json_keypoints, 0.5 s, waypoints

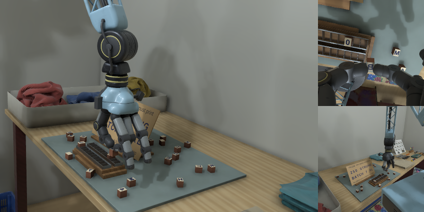R 543 -88 95, 1 -1 -100, 39 -92 1, 7, tips 0 -17 158, 30 100 173, 0 13 160, -30 101 173. Base. Camera 288 -922 443, 40 88 -25, 92 -39 8
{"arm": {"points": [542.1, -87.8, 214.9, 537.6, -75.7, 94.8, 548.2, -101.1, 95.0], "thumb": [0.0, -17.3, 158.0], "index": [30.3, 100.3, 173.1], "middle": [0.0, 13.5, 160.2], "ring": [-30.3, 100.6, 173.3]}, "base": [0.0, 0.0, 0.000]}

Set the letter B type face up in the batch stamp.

{"arm": {"points": [526.7, -69.2, 197.7, 524.3, -60.0, 77.7, 529.2, -79.3, 77.7], "thumb": [0.0, -14.4, 155.8], "middle": [0.0, 8.3, 157.1], "ring": [-30.3, 100.2, 173.4]}, "base": [0.1, 0.0, 0.000]}
